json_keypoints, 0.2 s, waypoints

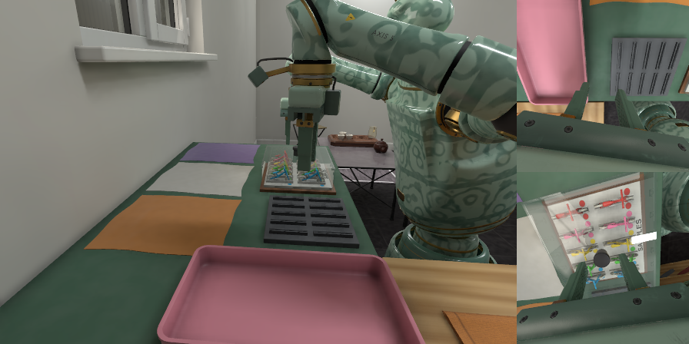R 490 16 122, 0 0 -100, -100 0 0, 50. L 492 406 190, -1 -1 -100, -23 -97 1, 42. Base. Camera 531 897 346, 8 -93 -35, -100 -9 1
{"right": {"points": [490.1, 16.7, 242.2, 525.1, 16.3, 122.2, 454.9, 16.4, 122.2]}, "left": {"points": [492.8, 406.6, 310.2, 484.7, 375.6, 190.4, 498.9, 436.1, 189.9]}, "base": [0.0, 0.0, 0.000]}

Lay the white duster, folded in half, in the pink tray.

{"right": {"points": [489.3, 16.3, 259.6, 524.5, 15.9, 139.6, 454.2, 16.0, 139.6]}, "left": {"points": [507.4, 377.1, 308.5, 494.2, 347.8, 188.8, 518.1, 405.1, 188.2]}, "base": [-0.1, -0.1, 0.000]}
